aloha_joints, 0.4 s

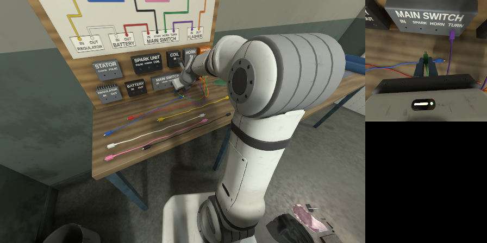R joints -7 8 105 31 35 -48, 622 134 895, 52 36 -78, 57 -82 0, 11. Torso joints 221. Base. Camera 5 144 1255, 71 -5 -70, -7 -100 0
[-0.122, 0.145, 1.836, 0.538, 0.604, -0.844, 0.10, 0.221, 0.000, 0.000, 0.000]

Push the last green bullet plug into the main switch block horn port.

[-0.167, 0.227, 1.725, 0.301, 0.538, -0.451, 0.00, 0.221, 0.000, 0.000, 0.000]
